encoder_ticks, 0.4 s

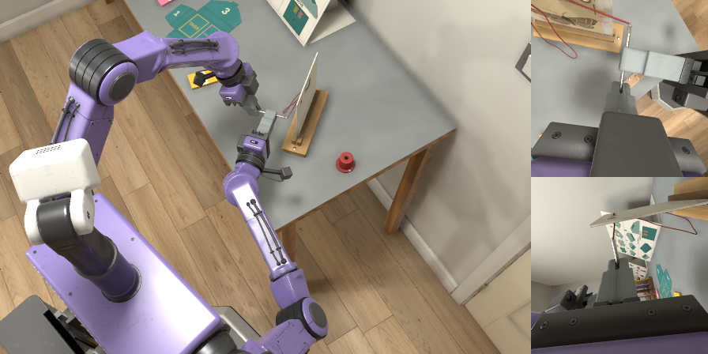R joints 39 1 110 88 -59 55 152, 570 175 999, 91 42 0, 0 0 -100, 4. L joints 144 0 -5 98 45 -51 -78, 554 219 1001, 14 -31 -94, -90 -43 0, 3. Torso joints 771. Base. Camera 69 -381 2162, 29 34 -89, 71 -71 -4
2488,2061,3304,3045,1380,2679,3777,4,3692,2053,1986,3162,2561,1466,1159,3,771,0,0,2048

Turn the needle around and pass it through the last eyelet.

2507,2067,3285,3044,1382,2692,3707,0,3694,2053,1985,3163,2561,1464,1160,16,771,0,0,2048
